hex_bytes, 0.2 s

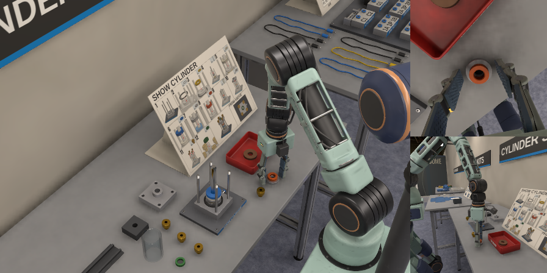R 204 1265 1202, 1 100 0, 91 -1 42, 60. Camera 1289, -1 67 74, 100 1 0

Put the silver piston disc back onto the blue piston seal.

800800800800800800BE0
